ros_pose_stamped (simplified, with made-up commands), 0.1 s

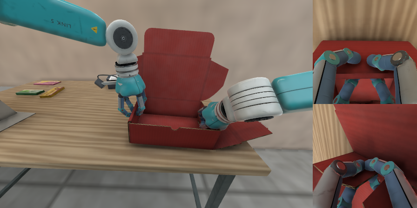R 506 -191 813, 69 -1 -72, -50 71 -49, 2, tips 0 -8 122, 7 0 123, 0 8 122, -8 0 122. L 496 56 861, 5 -7 -100, 73 68 -1, 10, tips 0 13 119, 17 0 120, 0 -10 119, -11 0 119. Base. Head -2 28. Camera 168 -3 1066, 88 -3 -47, -3 -100 0
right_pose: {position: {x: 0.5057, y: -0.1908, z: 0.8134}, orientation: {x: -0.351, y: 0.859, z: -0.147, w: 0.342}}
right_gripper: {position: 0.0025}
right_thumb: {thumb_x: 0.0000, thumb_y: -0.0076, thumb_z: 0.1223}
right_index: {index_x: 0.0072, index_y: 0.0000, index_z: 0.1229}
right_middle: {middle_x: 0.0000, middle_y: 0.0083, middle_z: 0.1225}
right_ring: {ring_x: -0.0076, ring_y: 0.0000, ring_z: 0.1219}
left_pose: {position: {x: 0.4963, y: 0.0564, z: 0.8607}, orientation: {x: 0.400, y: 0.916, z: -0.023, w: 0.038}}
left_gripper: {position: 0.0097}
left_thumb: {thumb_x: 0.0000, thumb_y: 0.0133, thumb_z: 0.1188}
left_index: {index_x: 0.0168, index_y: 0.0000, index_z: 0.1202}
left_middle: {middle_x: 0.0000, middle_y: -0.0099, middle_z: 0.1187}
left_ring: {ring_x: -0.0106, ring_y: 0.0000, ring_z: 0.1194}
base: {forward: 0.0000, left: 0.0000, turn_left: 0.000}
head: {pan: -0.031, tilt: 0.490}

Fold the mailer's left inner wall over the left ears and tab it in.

right_pose: {position: {x: 0.5059, y: -0.1911, z: 0.8127}, orientation: {x: -0.351, y: 0.860, z: -0.147, w: 0.340}}
right_gripper: {position: 0.0000}
right_thumb: {thumb_x: 0.0000, thumb_y: 0.0073, thumb_z: 0.1126}
right_index: {index_x: -0.0143, index_y: -0.0020, index_z: 0.1081}
right_middle: {middle_x: 0.0000, middle_y: -0.0110, middle_z: 0.1102}
right_ring: {ring_x: 0.0134, ring_y: -0.0020, ring_z: 0.1069}
left_pose: {position: {x: 0.4963, y: 0.0561, z: 0.8607}, orientation: {x: 0.398, y: 0.916, z: -0.025, w: 0.040}}
left_gripper: {position: 0.0000}
left_thumb: {thumb_x: 0.0000, thumb_y: -0.0023, thumb_z: 0.1083}
left_index: {index_x: -0.0136, index_y: 0.0000, index_z: 0.0973}
left_middle: {middle_x: 0.0000, middle_y: 0.0157, middle_z: 0.0980}
left_ring: {ring_x: 0.0160, ring_y: 0.0000, ring_z: 0.0976}
base: {forward: -0.0002, left: 0.0000, turn_left: 0.000}
